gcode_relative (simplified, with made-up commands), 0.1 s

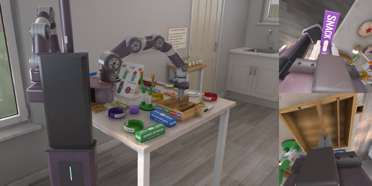R 319 -634 994, 0 -1 -100, -72 -69 0, 5. L 355 209 1070, -1 1 -100, 86 -51 -1, 33. Base. Camera -1260 -354 1555, 95 0 -32, 0 -100 0

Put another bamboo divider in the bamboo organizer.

T1 G91 G1 X0.1 Y-0.2 Z-1.6 A0.0 B0.0 C0.0 S0.0
T2 G91 G1 X0.0 Y0.0 Z0.0 A0.0 B0.0 C0.0 S30.1
